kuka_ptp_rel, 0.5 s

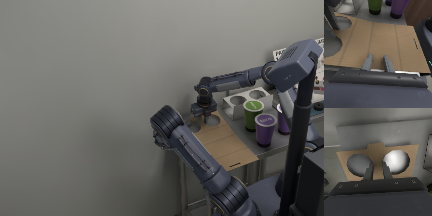R joints -17 50 10 75 -36 61 47, 573 -34 31, 16 -2 -99, -11 -99 0, 25. L joints 7 36 4 107 39 52 53, 431 63 17, -8 -79 -61, -100 10 0, 32. Torso joints 389. Base. Camera -767 860 1283, 72 -37 -58, -50 -87 -6

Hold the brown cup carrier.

R: PTP_REL {A1 -12.49, A2 -11.37, A3 -10.47, A4 19.77, A5 -18.17, A6 -17.95, A7 22.15}
R: GRIP(21.0)
L: PTP_REL {A1 -0.03, A2 0.04, A3 -0.02, A4 -0.11, A5 -0.03, A6 0.07, A7 0.08}
